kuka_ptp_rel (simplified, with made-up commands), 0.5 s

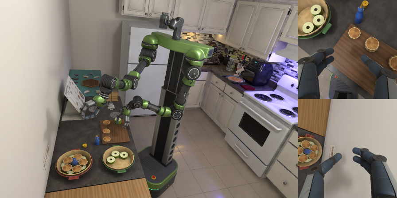R joints -23 63 54 -6 -96 23, 864 49 1282, 88 1 -48, 48 -6 87, 26, tips 0 -22 145, 12 21 147, -12 21 146. L joints -38 1 110 14 -70 115, 492 -62 985, 50 8 -86, -1 -100 -10, 66, tips 0 42 145, 12 -41 147, -12 -41 147. Torso joints 729. Camera 1327 875 1916, -68 -56 -47, -68 72 13

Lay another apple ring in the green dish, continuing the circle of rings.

R: GRIP(26.8)
L: PTP_REL {A1 -19.32, A2 2.99, A3 -9.84, A4 -21.40, A5 10.17, A6 20.82}
L: GRIP(66.2)
